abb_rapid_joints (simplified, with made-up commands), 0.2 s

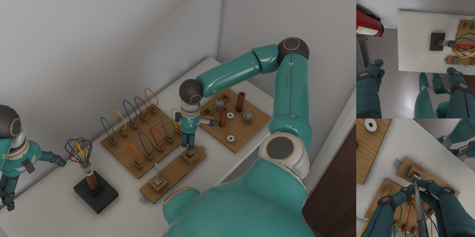R joints 85 83 -81 127 -87 73 117, 355 -249 107, -5 6 -100, -58 81 8, 0, tips 0 -7 145, 12 10 147, -12 3 145. L joints 114 72 -71 103 -67 102 -30, 430 209 352, 2 1 -100, 0 -100 -1, 126, tips 0 75 145, 12 -74 147, -12 -74 147. Torso joints 470. Base. Camera -105 275 1155, 42 -43 -80, -72 -70 0
T_ROB_R: MoveAbsJ [85.4,82.6,-80.8,127.4,-86.8,72.5,117.4], v10, fine, tool0;
T_ROB_R: g_MoveTo 0.0;
T_ROB_R: Set_thumb [0.0,-6.8,145.2];
T_ROB_R: Set_index [11.5,10.1,146.6];
T_ROB_R: Set_middle [-11.5,2.8,145.0];
T_ROB_L: MoveAbsJ [113.8,71.6,-70.7,102.7,-66.6,102.4,-30.4], v10, fine, tool0;
T_ROB_L: g_MoveTo 126.1;
T_ROB_L: Set_thumb [0.0,75.1,145.4];
T_ROB_L: Set_index [11.5,-74.0,146.6];
T_ROB_L: Set_middle [-11.5,-74.0,146.6];
Set_torso [469.8];
Set_base [0.0,0.0,0.0];

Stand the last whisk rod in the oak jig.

T_ROB_R: MoveAbsJ [84.9,82.3,-81.0,127.4,-87.4,72.2,117.2], v30, fine, tool0;
T_ROB_R: Set_thumb [0.0,-0.6,142.7];
T_ROB_R: Set_index [11.5,1.4,142.8];
T_ROB_R: Set_middle [-11.5,1.1,143.6];
Set_base [-0.1,-0.2,0.0];
